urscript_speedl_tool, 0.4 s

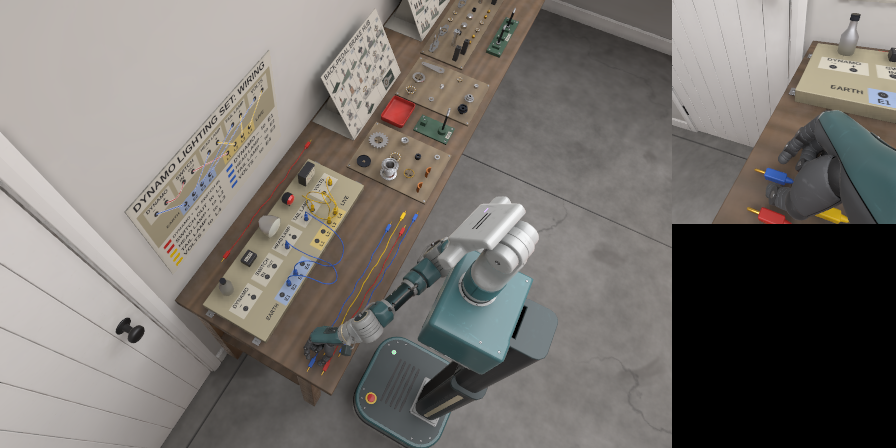R -35 1477 302, -28 81 -51, -88 0 47, 13, tips 15 27 124, 15 66 125, 6 44 74, -10 40 66, -22 39 59. Base. Camera 1482, 2 89 46, 100 -2 0

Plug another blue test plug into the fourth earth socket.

speedl(in_tool([-0.009, 0.009, 0.020, -0.03, 0.00, 0.01]), a=5)
rq_move(221)
set_thumb([0.000, 0.000, 0.000])
set_index([0.000, 0.000, 0.000])
set_middle([0.000, 0.000, 0.000])
set_ring([0.000, 0.000, 0.000])
set_little([0.000, 0.000, 0.000])
set_base([0.000, 0.000, 0.000])
